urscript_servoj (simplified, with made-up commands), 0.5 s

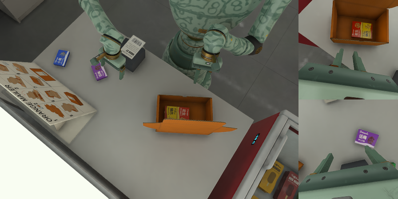R joints 19 71 -27 121 90 -105 101, 385 -404 89, 15 -13 -98, -50 -87 4, 99. L joints 29 0 -53 119 56 -148 107, 404 -6 124, 50 -5 -86, -8 -100 1, 30. Torso joints 355. Base. Camera 795 -188 970, -31 -3 -95, -13 99 1
right: servoj([0.3396, 1.2354, -0.4691, 2.1098, 1.5674, -1.8384, 1.7632])
right: rq_move(26)
left: servoj([0.5140, -0.0072, -0.9241, 2.0739, 0.9785, -2.5835, 1.8722])
left: rq_move(186)
set_torso([0.355])
set_base([0.000, 0.000, 0.0000])

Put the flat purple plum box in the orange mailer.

right: servoj([0.0810, 1.4526, -0.3405, 2.0089, 1.5218, -1.5247, 2.0152])
left: servoj([0.5134, -0.0080, -0.9236, 2.0745, 0.9787, -2.5860, 1.8728])
set_base([0.000, 0.000, -0.0001])
